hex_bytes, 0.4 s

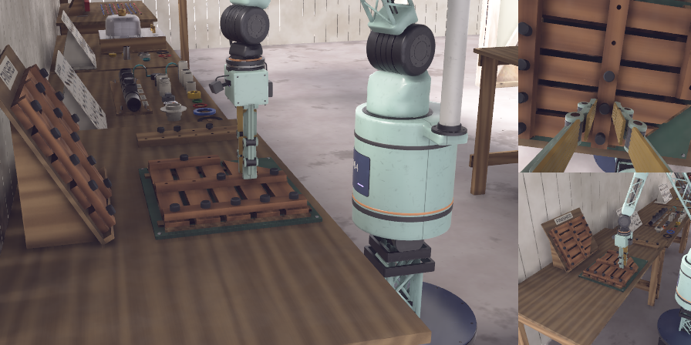R -35 546 1615, 0 100 0, -23 0 97, 35. Base. Camera 613, 0 33 94, 100 1 0

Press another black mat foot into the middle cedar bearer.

81082177E800800800CDB800800800
